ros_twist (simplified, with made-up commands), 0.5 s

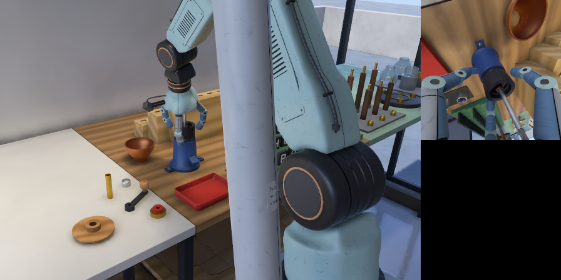R 501 -115 123, 23 -23 -95, 67 -67 33, 79, tips 0 -47 146, 41 24 146, -41 23 147. Base. Camera -306 468 552, 69 -59 -42, -64 -77 3

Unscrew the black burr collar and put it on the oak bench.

twist: {linear: {x: 0.040, y: 0.008, z: 0.006}, angular: {x: -0.01, y: -0.02, z: -1.96}}
gripper: {position: 0.078}
thumb: {thumb_x: 0.000, thumb_y: 0.000, thumb_z: 0.000}
index: {index_x: 0.000, index_y: 0.000, index_z: 0.000}
middle: {middle_x: 0.000, middle_y: 0.000, middle_z: 0.000}
cmd_vel: {linear: {x: 0.000, y: 0.000}, angular: {z: 0.000}}
